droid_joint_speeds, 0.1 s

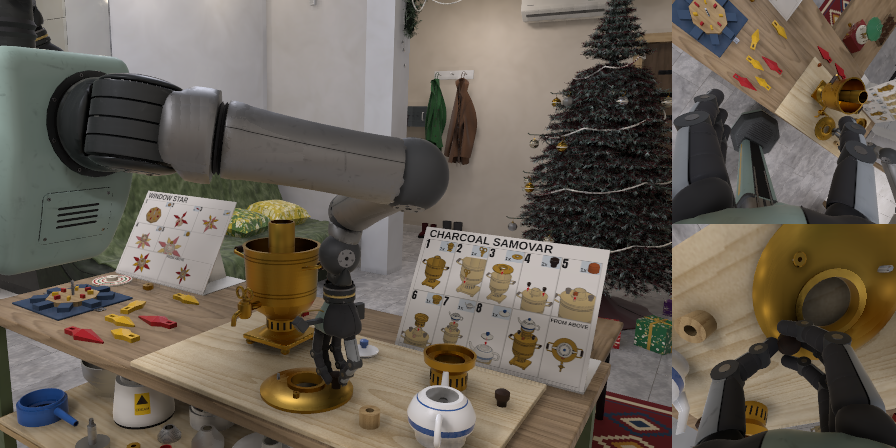R joints 77 48 -101 102 -72 -12 71, 474 -263 55, -1 -1 -100, 31 95 -1, 21, tips 0 -14 143, 23 2 141, 0 24 147, -23 2 141. L joints 34 128 12 136 -69 43 -87, 357 345 530, 43 -6 -90, 52 -80 30, 126, tips 0 76 145, 23 -74 147, 0 -74 147, -23 -74 147. Torso joints 784. Base. Camera -381 -818 536, 82 54 -19, 55 -83 1

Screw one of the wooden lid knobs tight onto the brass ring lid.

[-0.07, 0.01, 0.12, 0.05, -0.09, -0.04, 2.00, 0.96, 0.000, 0.000, 0.000, 0.000, 0.000, 0.000, 0.000, 0.000, 0.000, 0.000, 0.000, 0.000, 0.00, 0.01, 0.01, -0.01, 0.00, 0.01, 0.00, 0.00, 0.000, 0.000, 0.000, 0.000, 0.000, 0.000, 0.000, 0.000, 0.000, 0.000, 0.000, 0.000, -0.005, 0.000, 0.000, 0.00]
